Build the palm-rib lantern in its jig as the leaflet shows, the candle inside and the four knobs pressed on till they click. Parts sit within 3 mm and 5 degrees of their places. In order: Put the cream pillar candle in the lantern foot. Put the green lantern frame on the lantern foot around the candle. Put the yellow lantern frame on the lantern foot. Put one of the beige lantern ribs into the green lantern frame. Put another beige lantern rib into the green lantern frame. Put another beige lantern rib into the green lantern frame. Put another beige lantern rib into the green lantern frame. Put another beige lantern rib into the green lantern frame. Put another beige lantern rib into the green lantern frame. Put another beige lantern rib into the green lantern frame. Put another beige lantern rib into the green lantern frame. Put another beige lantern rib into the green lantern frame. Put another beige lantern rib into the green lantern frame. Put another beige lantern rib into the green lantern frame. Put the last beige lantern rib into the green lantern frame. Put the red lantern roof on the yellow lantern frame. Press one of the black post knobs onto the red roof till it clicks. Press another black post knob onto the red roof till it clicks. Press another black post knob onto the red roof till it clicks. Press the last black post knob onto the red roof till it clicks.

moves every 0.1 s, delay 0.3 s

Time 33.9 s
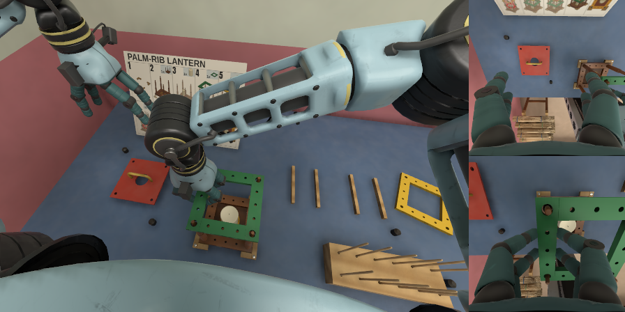C557 R480600294503600500599497485021t518482630i519519631m481519631r481482631e551521292 L436568328500600500599500484112t519566631i519434631m481434631r481566631e382540281

hold
R500501499
hold
hold
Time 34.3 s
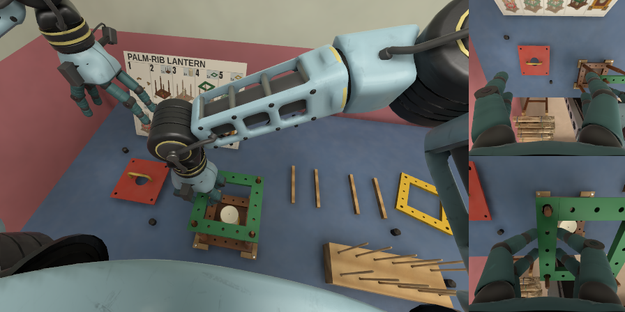C557 R480602294503600500599497485021t518482630i519519631m481519631r481482631e551522292 L436568328500600500599500484112t519566631i519434631m481434631r481566631e382540281

hold
R501511498
R501522498
R501532498
R501535499
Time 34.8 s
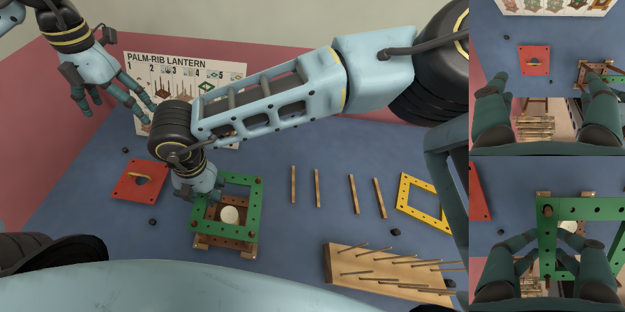C557 R480602294503600500599497485021t518482630i519519631m481519631r481482631e551522292 L436568328500600500599500484112t519566631i519434631m481434631r481566631e382540281

R501536499e490514503
R501534499
R501525499
R501515499t500515494i500473487m500474487r500525488
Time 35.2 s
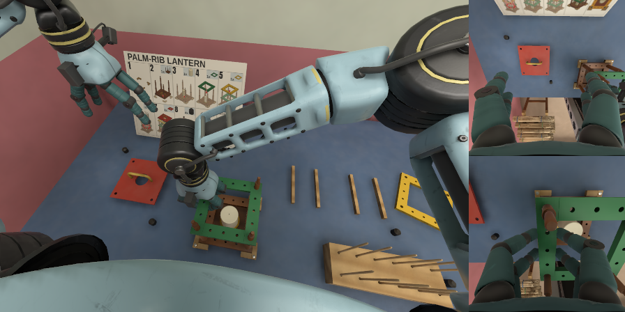C557 R480613294503600500599497485021t518482630i519519631m481519631r481482631e549526293 L436568328500600500599500484112t519566631i519434631m481434631r481566631e382540281

R501507499t500505498i500490497m500491497r500509497
R501502499t500499500i500501500m500501500r500499500
Rt500497500i500503500m500503500r500497500
Rt500495500i500505500m500505500r500495500
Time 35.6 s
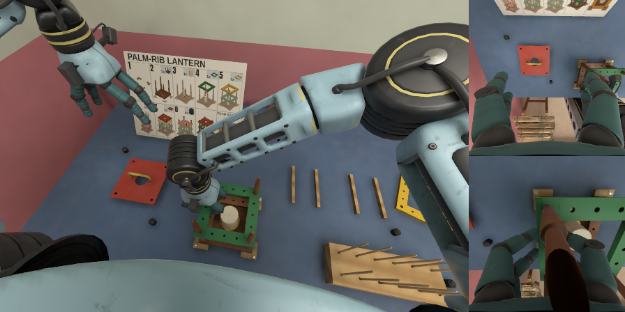C557 R480621294503600500599497485022t518482630i519520631m481519631r481481631e546530294 L436568328500600500599500484112t519566631i519434631m481434631r481566631e382540281

Rt500494500i500505500m500506500r500494500
Rt500495501
Rm500503500
Rm500501500
hold
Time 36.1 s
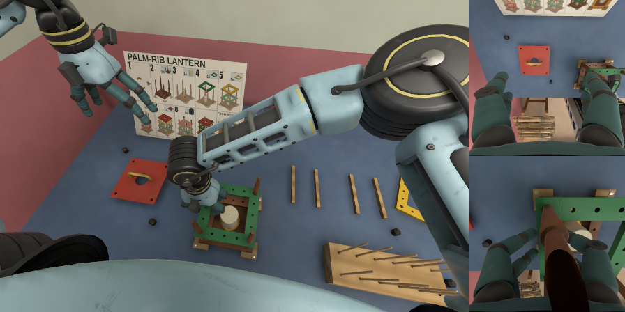C557 R480621294503600500599497485031t518476630i519524631m481524631r481477631e546530294 L436568328500600500599500484112t519566631i519434631m481434631r481566631e382540281

hold
R501495499
R501490499
R501486499
R501485499
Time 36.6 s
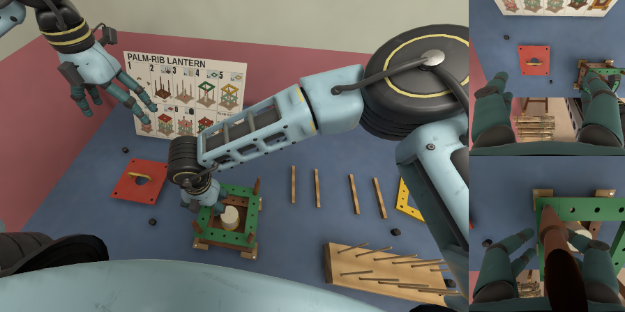C557 R480621294503600500599497485037t518473631i519526631m481527631r481473631e546530294 L436568328500600500599500484112t519566631i519434631m481434631r481566631e382540281

R501489499
hold
hold
hold
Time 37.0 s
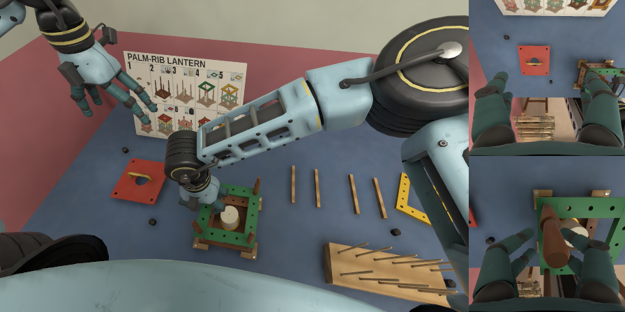C557 R480617294503600500599497485037t518473631i519526631m481527631r481473631e547528294 L436568328500600500599500484112t519566631i519434631m481434631r481566631e382540281

hold
R500496498e499496500 L501495498e500496500
R500489498e499489500 L501488498e500489500
R501480499e499481500 L501480499e500480500
R501472499e501474500 L501472499e501475501
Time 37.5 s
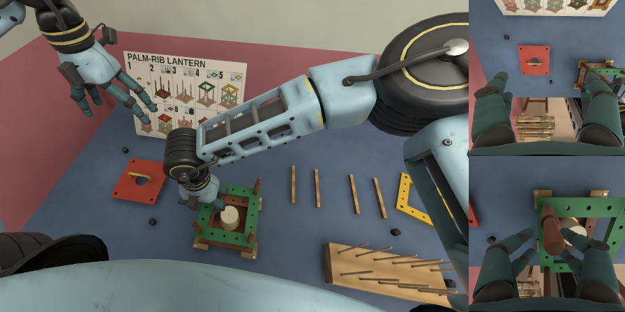C557 R480616294503600500599497485037t518473631i519526631m481527631r481473631e548528294 L436568328500600500599500484112t519566631i519434631m481434631r481566631e382540281

R501465499e502470500 L501465499e501471502
R501465499e501469500 L501464498e501470502
R501468499e500470500 L501468498e500470501
R501469499e500470500 L501469499e500470500
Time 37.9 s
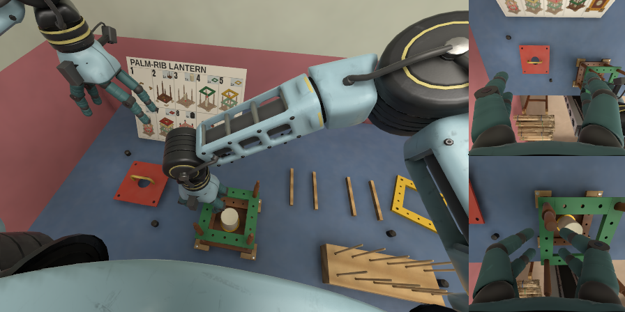C557 R480616294503600500599497485037t518473631i519526631m481527631r481473631e548529293 L436568328500600500599500484112t519566631i519434631m481434631r481566631e382541281

R501471499e500472500 L501471499e500471500
R501472499e500473500 L501471499e500472500
R501473498e500474500 L501472498e500473500
R501474498e500475500 L501473498e500474500
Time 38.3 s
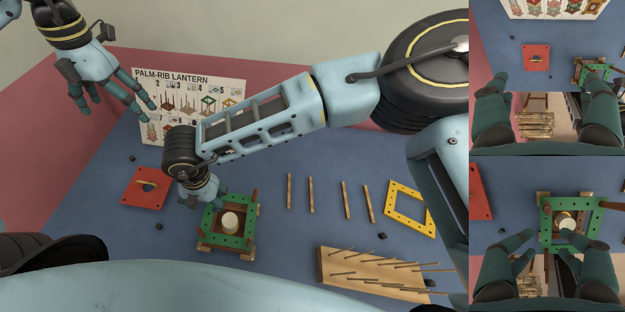C557 R480615294503600500599497485037t518473631i519526631m481527631r481473631e548528293 L436567328500600500599500484112t519566631i519434631m481434631r481566631e383541281

R501476499e499476500 L501476498e500476500
R501482499e498480501 L501482499e499478499
hold
hold
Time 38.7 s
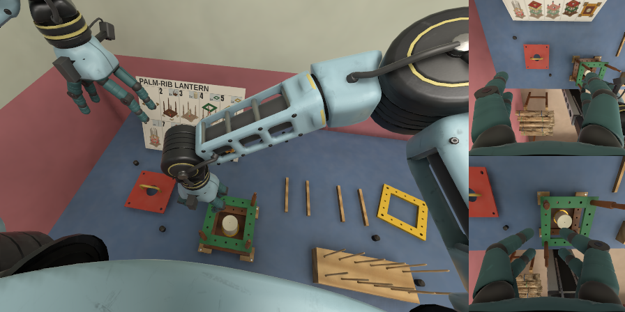C557 R480614293503600500599497485037t518473631i519526631m481527631r481473631e548528293 L436566328500600500599500484112t519566631i519434631m481434631r481566631e383541281

hold
hold
R507495499t500496500i500504500m500504500r500496500
R515491500500501501500
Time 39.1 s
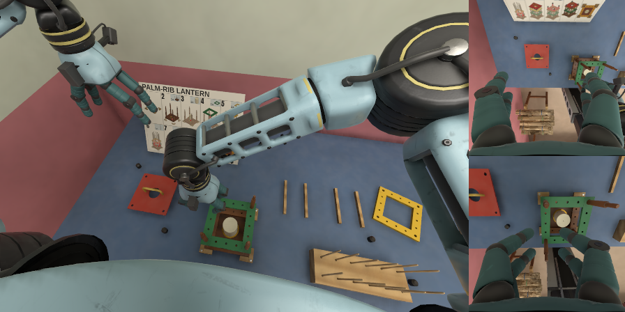C557 R480616294503600500599497485037t518473631i519526631m481527631r481473631e548528293 L436568328500600500599500484112t519566631i519434631m481434631r481566631e382540281

R530489502500502501500
R544491504500504500500
R557497506500504500500
R565503507500505500500
R570507507500505500500
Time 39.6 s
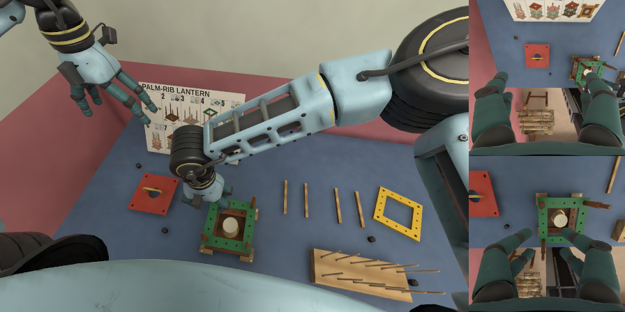C557 R484614294502600500599498484043t518470631i519529631m481530631r481470631e552526293 L436568328500600500599500484112t519566631i519434631m481434631r481566631e383540281

R571509507500505499500
R571510507499505499500e556498482
R571511507499505499500e555499478
R571514507500505499500e553501475
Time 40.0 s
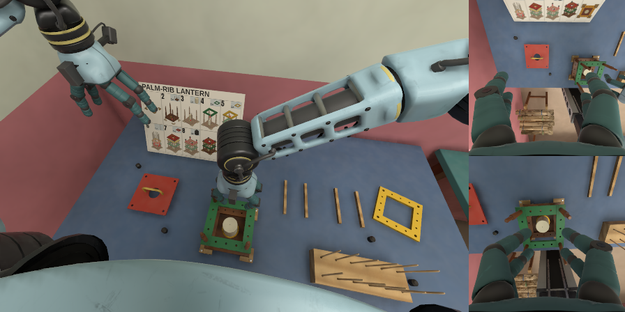C557 R503614297501600500598499479044t518470631i519530631m481530631r481470631e570523292 L436568328500600500599500484112t519566631i519434631m481434631r481566631e382540281

R570517507500505500500e555512472
R569521507500505500500e557526469
R568523507500505500500e559540464
R568526506500505499500e556548459
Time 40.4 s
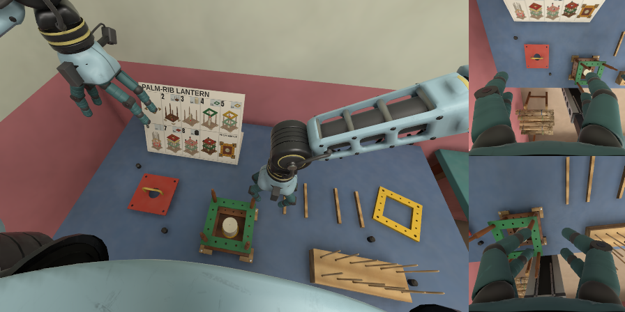C557 R526618300501600500596499473044t518470631i519530631m481530631r481470631e588522285 L436568328500600500599500484112t519566631i519434631m481434631r481566631e382540281

R569527506500505499500e550549454
R569527506500505498500e540541454
R570527506500505498500e530533457
R569527506500505499500e523526460
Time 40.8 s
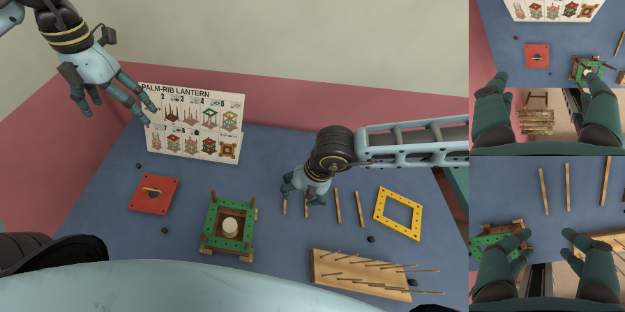C557 R547625303500600500595500468044t518470631i519530631m481530631r481470631e608533274 L436568328500600500599500484112t519566631i519434631m481434631r481566631e382540281

R569526507500505499500
R569526507501505499500
R568526507501504499500
R568526507501504499500
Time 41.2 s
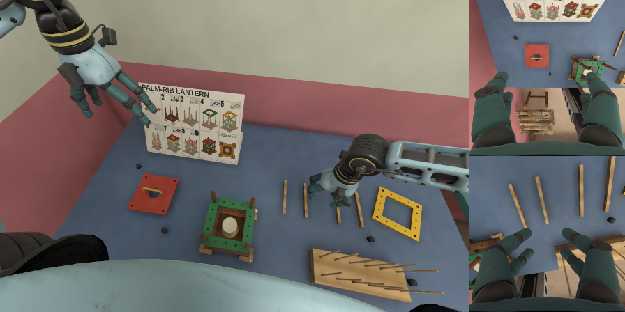C557 R569634306500600499593500463044t518470631i519530631m481530631r481470631e619545259 L436569328500600500599500484112t519566631i519434631m481434631r481566631e381540281

R568526507500505499500
R567526507500505499500
R567525507500505499500
R567525507501505499500
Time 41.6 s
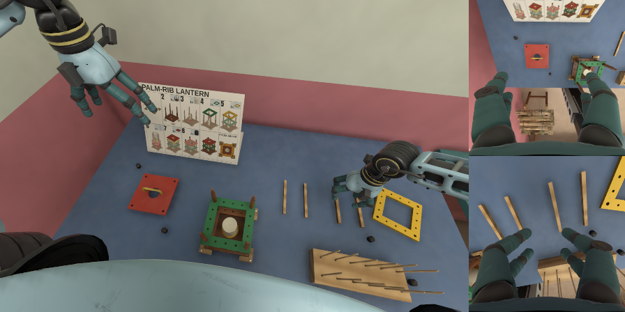C557 R591643309500600499591500458044t518470631i519530631m481530631r481470631e623549251 L436568328500600500599500484112t519566631i519434631m481434631r481566631e381540281

R567525507501505499500
R567526507501505499500
R565525507501504499500
R556521506501504499500
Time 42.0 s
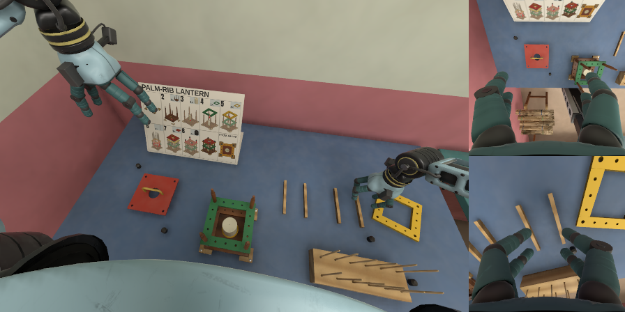C557 R613651311500600499588500453044t518470631i519530631m481530631r481470631e623552250 L436568328500600500599500484112t519566631i519434631m481434631r481566631e381540281

R544516505
R527509502501502499500
R513504501
hold
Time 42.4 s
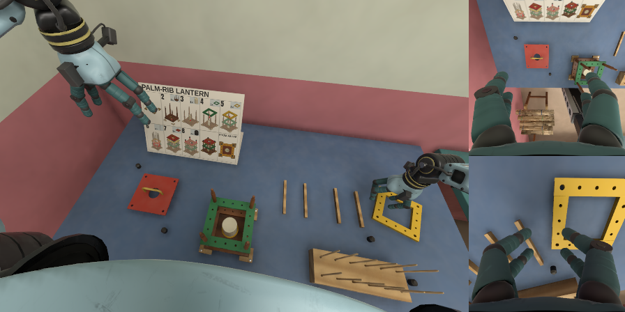C557 R634660314499600499586500449044t518470631i519530631m481530631r481470631e620558255 L436568328500600500599500484112t519566631i519434631m481434631r481566631e381540281

hold
hold
hold
hold
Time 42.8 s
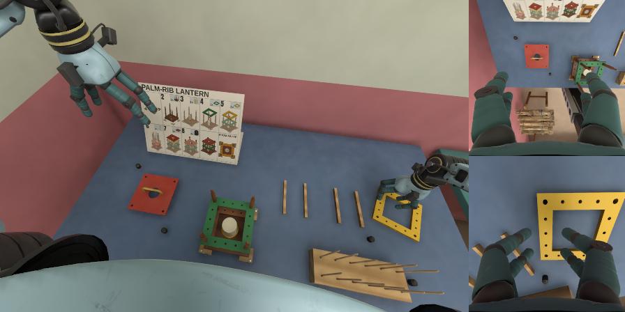C557 R641662315499600499585500447044t518470631i519530631m481530631r481470631e618561257 L436568328500600500599500484112t519566631i519434631m481434631r481566631e381540281

hold
hold
R499500499
hold
hold
R499499499
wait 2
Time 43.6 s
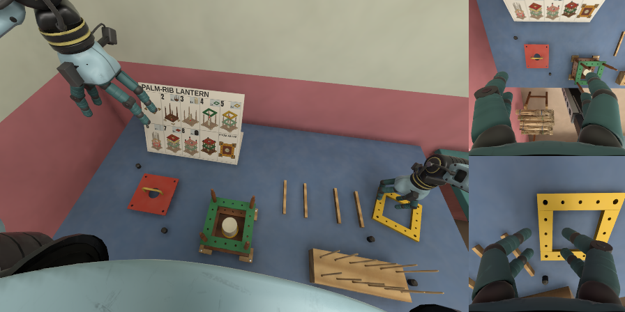C557 R640662315500600500585500447044t518470631i519530631m481530631r481470631e618562257 L436568328500600500599500484112t519566631i519434631m481434631r481566631e381540281

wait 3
R499508501
R500518503501500500500
R500526503
R500528502
R499523500501499500500
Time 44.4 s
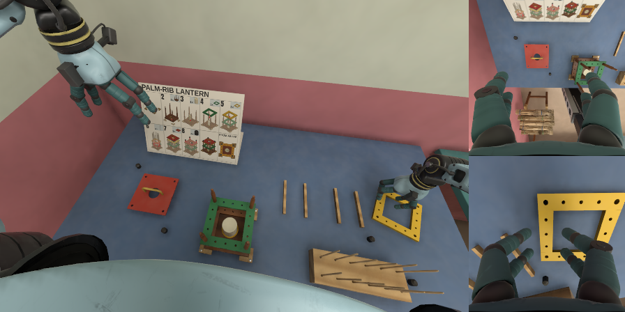C557 R640663315500600500585500447044t518470631i519530631m481530631r481470631e618562258 L436568328500600500599500484112t519566631i519434631m481434631r481566631e381540281

R499516499
hold
hold
hold
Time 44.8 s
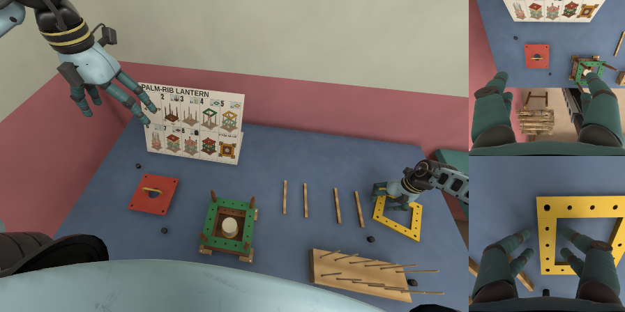C557 R640672316499600500585501447044t518470631i519530631m481530631r481470631e614569262 L436568328500600500599500484112t519566631i519434631m481434631r481566631e381540281

Rt500506500i500494500m500494500r500506500
Rt500512500i500488500m500488500r500512500
Rt500512500
Ri500489500m500489500r500511500
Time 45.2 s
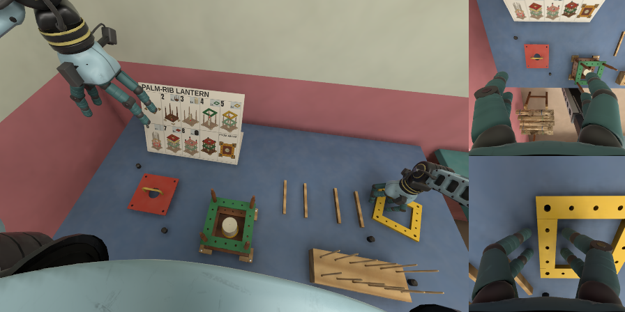C557 R641673316500600501585501448044t518470631i519530631m481530631r481470631e613570262 L436568328500600500599500484112t519566631i519434631m481434631r481566631e382540281

Rt500503500i500495500m500495500r500505500
Rt500505498i500493498m500494498r500506498
Rt500514494i500480491m500481492r500519492
Rt500522490i500468484m500469485r500530485
Rt500523490i500466482m500467483r500532483
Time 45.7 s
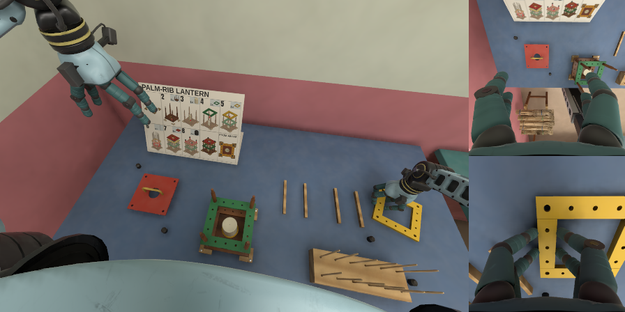C557 R641673316500600501585501448023t518481631i519521631m481520631r481481631e613570262 L436568328500600500599500484112t519566631i519434631m481434631r481566631e382540281

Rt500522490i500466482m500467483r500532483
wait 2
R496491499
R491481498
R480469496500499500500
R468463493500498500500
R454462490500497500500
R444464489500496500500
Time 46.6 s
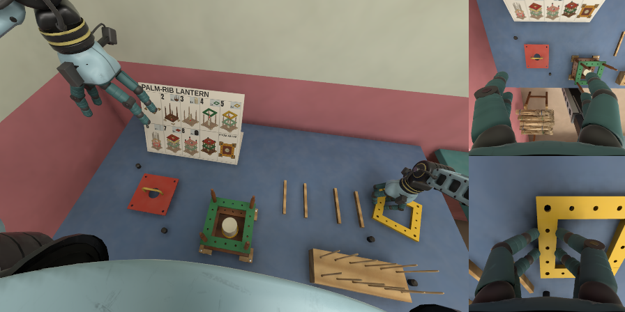C557 R639671316500600501585501448021t518482630i519520631m481520631r481482630e614568261 L436568328500600500599500484112t519566631i519434631m481434631r481566631e381540281

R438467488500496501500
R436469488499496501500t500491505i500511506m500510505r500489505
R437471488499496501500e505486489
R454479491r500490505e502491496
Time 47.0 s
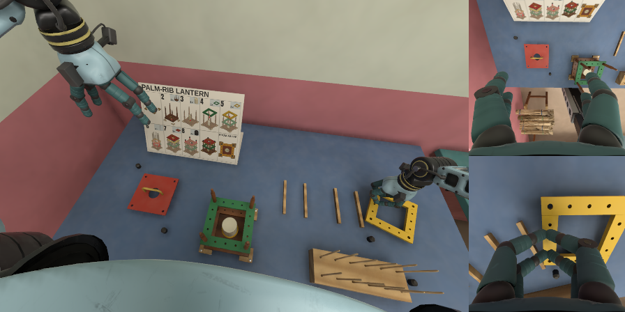C557 R627660314500600501587500450000t518494626i519504625m481506626r481495625e621557253 L436568328500600500599500484112t519566631i519434631m481434631r481566631e381540281

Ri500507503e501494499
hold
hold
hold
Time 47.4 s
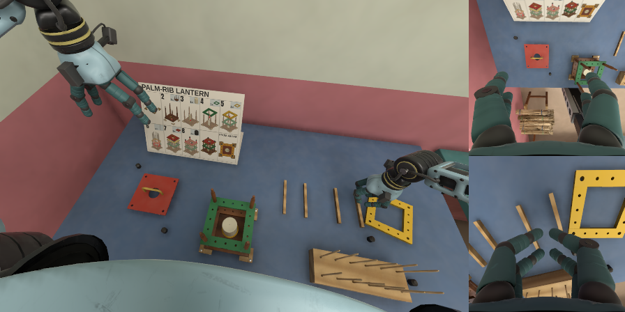C557 R608650310500600501589500454010t518486630i519512630m481513630r481487630e624552248 L436568328500600500599500484112t519566631i519434631m481434631r481566631e382540281

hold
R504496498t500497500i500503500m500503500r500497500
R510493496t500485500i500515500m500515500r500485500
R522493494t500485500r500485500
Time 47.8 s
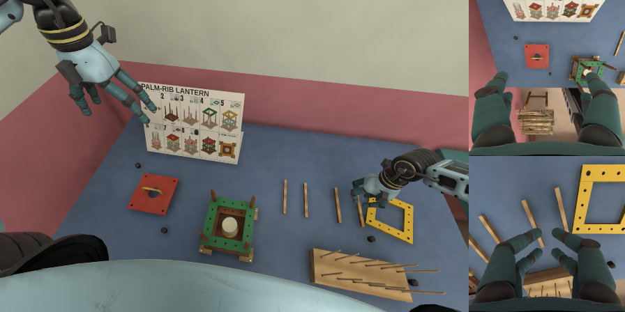C557 R605649310500600500589500455014t518485631i519515631m481515631r481485631e624551248 L436567328500600500599500484112t519566631i519434631m481434631r481566631e382540281

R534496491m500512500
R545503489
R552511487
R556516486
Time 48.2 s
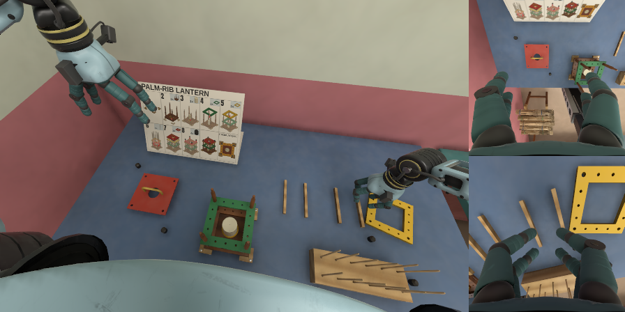C557 R608647309500600500589500455034t518474631i519525631m481525631r481476631e624551246 L436567328500600500599500484112t519566631i519434631m481434631r481566631e382540281

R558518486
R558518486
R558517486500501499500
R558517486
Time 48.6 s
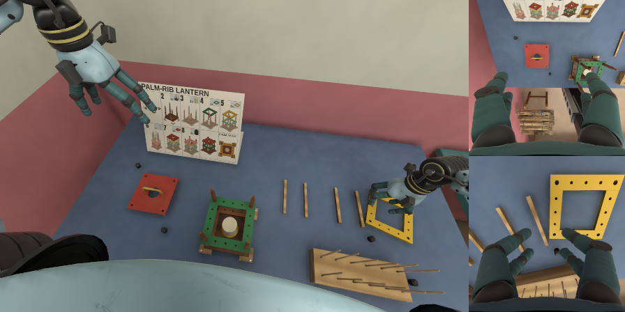C557 R624650306499600500589501455044t518470631i519530631m481530631r481470631e625552242 L436567328500600500599500484112t519566631i519434631m481434631r481566631e382540281

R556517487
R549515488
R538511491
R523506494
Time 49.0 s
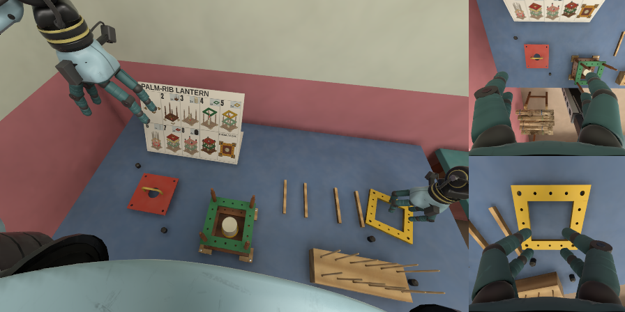C557 R643656302499600500589501454044t518469631i519530631m481530631r481470631e624555243 L436567328500600500599500484112t519566631i519434631m481434631r481566631e381540281

hold
hold
hold
hold
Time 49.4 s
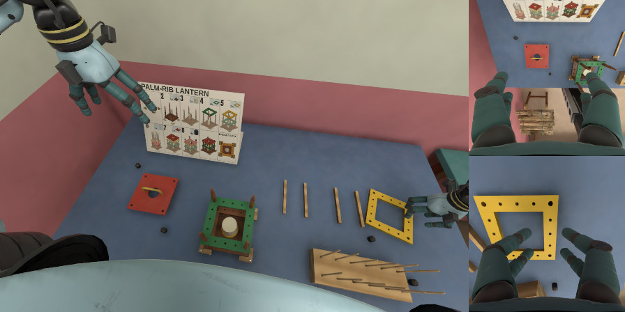C557 R657660298499600500589501454044t518469631i519530631m481530631r481470631e622560247 L436567328500600500599500484112t519566631i519434631m481434631r481566631e381540281

hold
hold
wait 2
R499512499
R499524499
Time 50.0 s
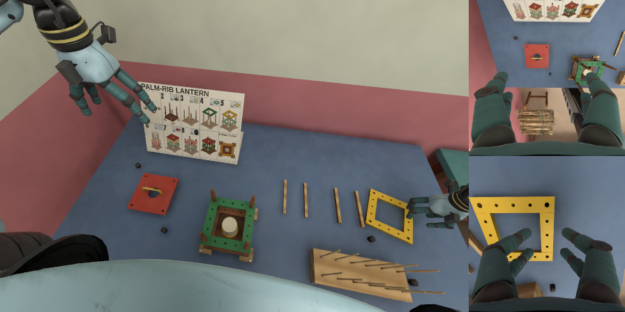C557 R658661298500600500589500454044t518469631i519530631m481530631r481470631e622560248 L436567328500600500599500484112t519566631i519434631m481434631r481566631e381540281

R499532499
R500530500
R500523499501500499500
R499514499
R499508499
